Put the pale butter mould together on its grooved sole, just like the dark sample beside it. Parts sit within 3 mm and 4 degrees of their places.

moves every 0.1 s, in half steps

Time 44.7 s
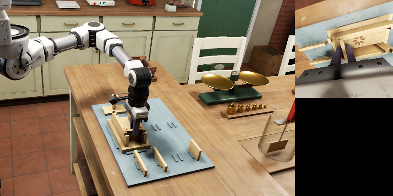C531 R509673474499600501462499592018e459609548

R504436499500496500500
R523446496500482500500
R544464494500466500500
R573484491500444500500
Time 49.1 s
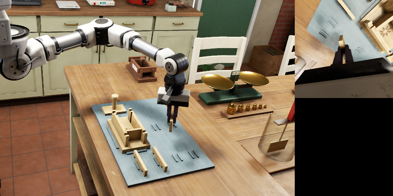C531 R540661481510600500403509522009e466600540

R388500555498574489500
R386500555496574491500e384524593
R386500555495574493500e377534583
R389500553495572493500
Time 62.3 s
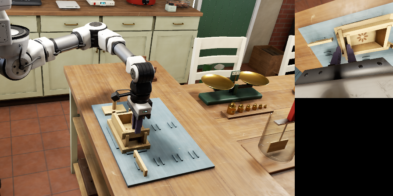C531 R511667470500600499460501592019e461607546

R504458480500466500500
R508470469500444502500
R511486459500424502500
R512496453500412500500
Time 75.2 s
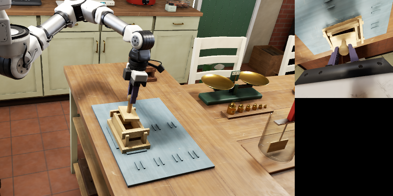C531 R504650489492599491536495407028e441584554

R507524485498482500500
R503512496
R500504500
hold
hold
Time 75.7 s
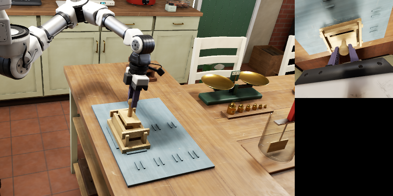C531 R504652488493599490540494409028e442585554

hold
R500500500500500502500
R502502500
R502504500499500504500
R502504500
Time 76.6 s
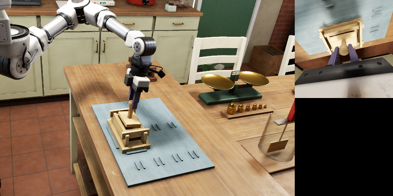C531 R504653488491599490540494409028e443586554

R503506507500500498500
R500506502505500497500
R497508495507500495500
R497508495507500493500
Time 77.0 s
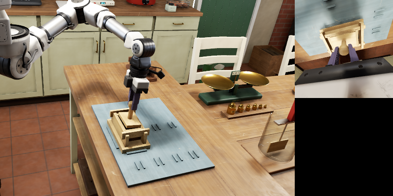C531 R505655489492599492540496408028e443586553

R497508495507500493500
R495508495507500495500e504504499
R495508495507502495500e506508499
R497508495505500495500e504508501
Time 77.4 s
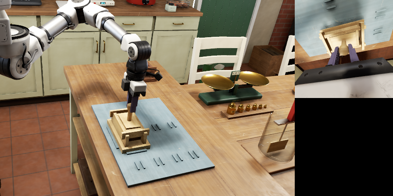C531 R504657487497600498539499408028e444586553

R498504498503500496500
hold
R500500500
hold
hold
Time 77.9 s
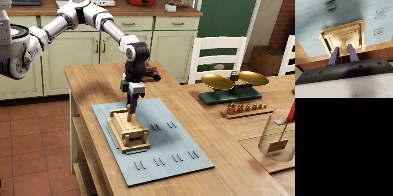C531 R504658487498600499539500408028e444586553

R500514500502500500500
R500530500
R500542498
R500542498500500498500
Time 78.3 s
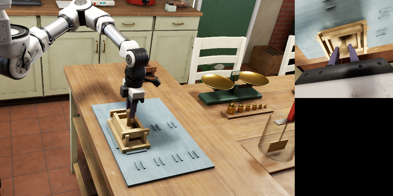C531 R504664487498600500539500408028e445588553

R498532500
R500518500500500498510
R500506500
R500502500
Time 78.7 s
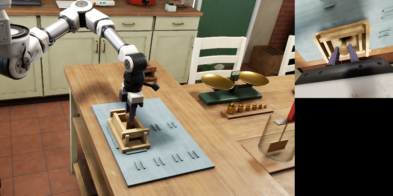C531 R503667487499600500540500408028e446590553

hold
hold
hold
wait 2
R500484500
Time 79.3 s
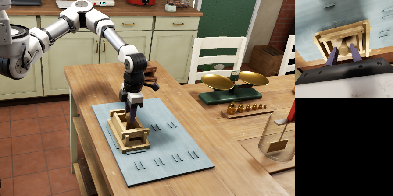C531 R503668487499600500539500408038e446590553

R498464500500500500540
R492434497500500500540e486476499
R482410489500500500540e485492505
R458396476500500500540e481486505
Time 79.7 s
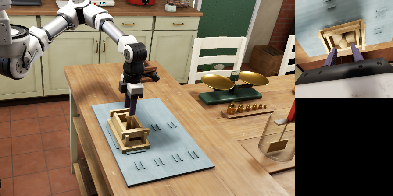C531 R502658486499600500539500408044e443587554

R439398467500500502529e486498508
R443420469e493496503
R458450476e493494503
R478476488
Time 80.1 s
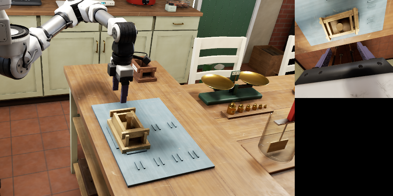C531 R492639480499600500539500408080e441585554

hold
hold
hold
hold
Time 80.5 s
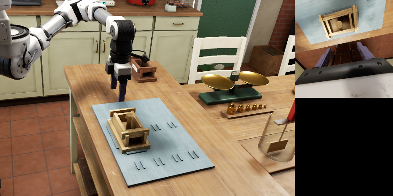C531 R490637479499600500539500408080e441584554

hold
hold
hold
hold
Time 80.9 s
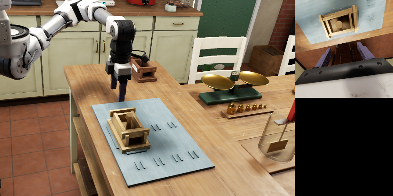C531 R490637479499600500539500408080e441584554

hold
hold
hold
hold
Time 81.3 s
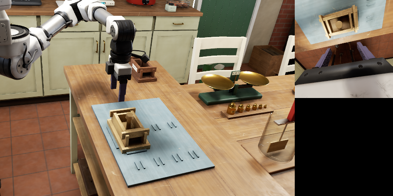C531 R490637479499600500539500408080e441584554

done
